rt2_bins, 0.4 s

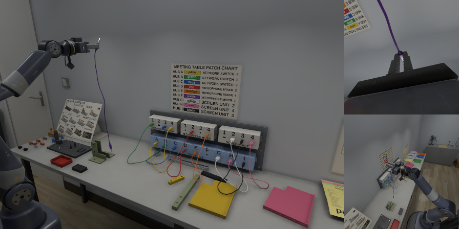R 508 -58 670, 99 -11 6, 11 99 0, 12. Base. Camera -264 -902 640, 85 45 -29, 47 -89 -1

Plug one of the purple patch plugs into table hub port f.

0 128 128 128 128 128 128 255 128 128 128
